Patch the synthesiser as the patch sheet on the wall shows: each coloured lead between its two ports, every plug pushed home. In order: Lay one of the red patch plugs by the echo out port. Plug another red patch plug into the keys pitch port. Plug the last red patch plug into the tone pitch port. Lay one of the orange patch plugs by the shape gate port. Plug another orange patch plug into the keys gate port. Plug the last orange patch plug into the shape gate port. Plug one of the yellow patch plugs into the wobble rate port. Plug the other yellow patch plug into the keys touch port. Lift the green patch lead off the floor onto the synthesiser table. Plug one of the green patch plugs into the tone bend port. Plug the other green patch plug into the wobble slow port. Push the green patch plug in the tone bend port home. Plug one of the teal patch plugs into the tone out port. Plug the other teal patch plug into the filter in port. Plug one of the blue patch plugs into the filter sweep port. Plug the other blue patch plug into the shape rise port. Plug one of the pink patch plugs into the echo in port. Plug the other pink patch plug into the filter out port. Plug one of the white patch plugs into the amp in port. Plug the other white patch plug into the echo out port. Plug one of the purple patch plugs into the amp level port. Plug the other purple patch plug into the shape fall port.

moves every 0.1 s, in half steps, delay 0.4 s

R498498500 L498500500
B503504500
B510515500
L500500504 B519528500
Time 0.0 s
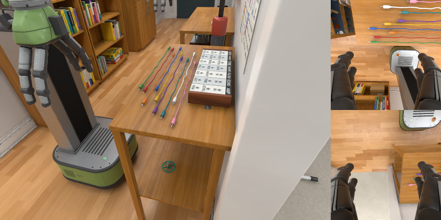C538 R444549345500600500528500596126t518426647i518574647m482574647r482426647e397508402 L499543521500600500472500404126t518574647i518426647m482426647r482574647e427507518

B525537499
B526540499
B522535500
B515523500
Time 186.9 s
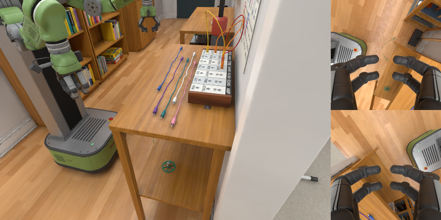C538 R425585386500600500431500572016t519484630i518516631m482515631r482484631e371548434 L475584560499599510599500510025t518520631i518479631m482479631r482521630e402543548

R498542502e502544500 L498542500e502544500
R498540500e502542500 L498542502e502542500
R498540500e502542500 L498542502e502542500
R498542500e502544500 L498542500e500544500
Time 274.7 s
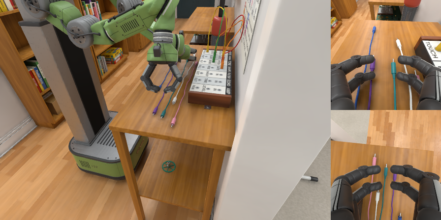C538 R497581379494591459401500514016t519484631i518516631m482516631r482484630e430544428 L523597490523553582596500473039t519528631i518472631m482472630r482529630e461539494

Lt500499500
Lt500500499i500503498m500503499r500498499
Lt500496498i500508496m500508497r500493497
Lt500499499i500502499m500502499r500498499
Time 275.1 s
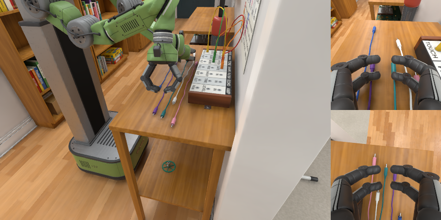C538 R497581379494591459401500514016t519484631i518516631m482516631r482484630e430544428 L523597490523553582596500473019t519517631i518482631m482482630r482519630e461539494

L502500502t500499501i500498501m500498501r500501501
L506502499
L510504499
L512504497
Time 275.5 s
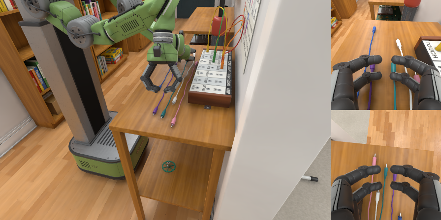C538 R497581379494591459401500514016t519484631i518516631m482516631r482484630e430544428 L523597490523553582596500473014t519517630i518486629m482486630r482515629e461539494

L512504497498500500500
L510504499
L502506502r500501501
L492508503
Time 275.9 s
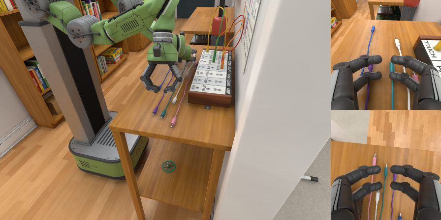C538 R497581379494591459401500514016t519484631i518516631m482516631r482484630e430544428 L525597490523552582596500473015t519516631i518485630m482485630r482515630e462538493

L490508505
L494506503
L498504502
hold
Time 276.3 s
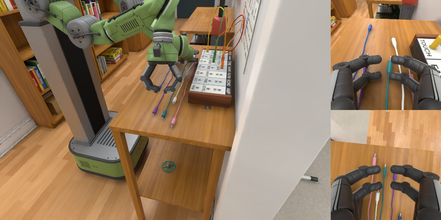C538 R497581379494591459401500514016t519484631i518516631m482516631r482484630e430544428 L527598489523553582596500473015t519516631i518485630m482484630r482515630e465537491

hold
Lt500499500
Lt500495500i500504500m500505500r500495500
Lt500495500
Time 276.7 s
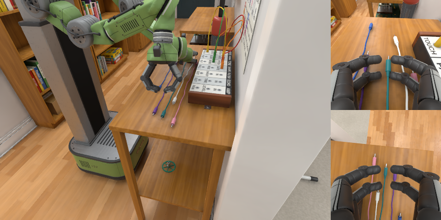C538 R497581379494591459401500514016t519484631i518516631m482516631r482484630e430544428 L526600489523553582596500473015t519516631i518485630m482484630r482516631e464537492

Lt500496500i500504500r500495500
Lt500496500i500504500m500505500r500495500
Li500504500m500505500r500495500
L496502502t500497500i500504500r500495500
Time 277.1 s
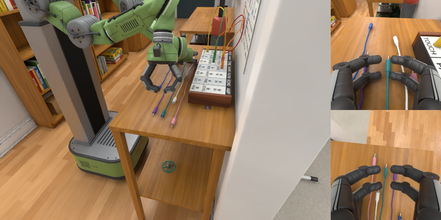C538 R497581379494591459401500514016t519484631i518516631m482516631r482484630e430544428 L526600489523553582596500473013t519514631i518485630m482485630r482515631e464537492

Lt500496500i500504500m500500501r500499500
Lt500496500i500504501m500499500r500500499
Lt500496500i500505501
Lt500495500i500505500
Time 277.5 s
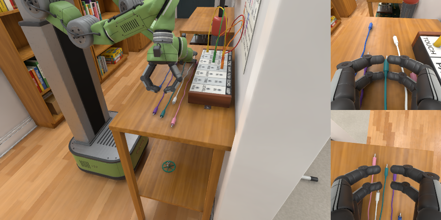C538 R497581379494591459401500514016t519484631i518516631m482516631r482484630e430544428 L526600489523553581596499473002t519509631i518490630m482490630r482510631e464537492

Lt500494499i500507499
Lt500496496i500507495m500505498r500495498
Lt500490491i500517488m500515492r500485492
Lt500483485i500526478m500523484r500476484
Lt500480483i500529474m500528478r500472478
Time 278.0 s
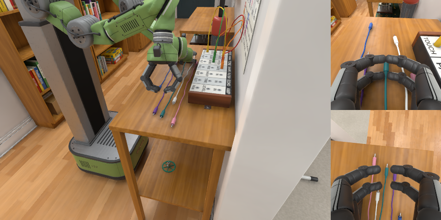C538 R497581379494591459401500514016t519484631i518516631m482516631r482484630e430544428 L526600489523553582596500473000t519505633i518493633m482491630r482510630e464537492

hold
L498498502m500528477
L498490502498500502500i500529475
L498482502494500503500
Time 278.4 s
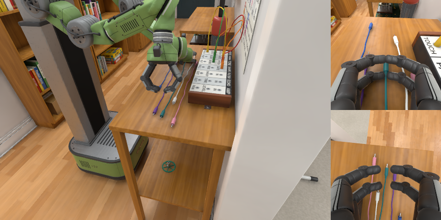C538 R497581379494591459401500514016t519484631i518516631m482516631r482484630e430544428 L526600489523553582596500473000t519504631i518494632m482491630r482510631e464537492

L498478500490500503500
L496480498484500504500
L496480498478500504500
L498484498475500507500
L498484496473500507500
